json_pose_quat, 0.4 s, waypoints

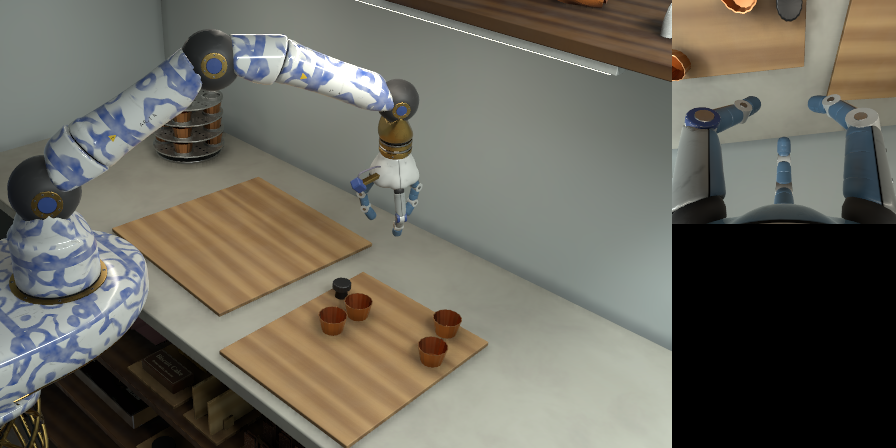R 605 -276 155, 12 6 -99, 56 82 12, 62, tips 0 -38 146, 34 20 147, -34 20 146. Base. Camera -443 -1125 917, 63 60 -50, 70 -71 4
{"arm": {"position": [0.605, -0.276, 0.155], "rotation": [0.050, 0.296, 0.953, 0.048], "gripper": 0.062, "thumb": [0.000, -0.038, 0.146], "index": [0.034, 0.020, 0.147], "middle": [-0.034, 0.020, 0.146]}, "base": [0.000, 0.000, 0.000]}

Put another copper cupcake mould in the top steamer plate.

{"arm": {"position": [0.567, -0.418, 0.096], "rotation": [0.073, 0.340, 0.937, 0.021], "index": [0.034, 0.019, 0.147]}}
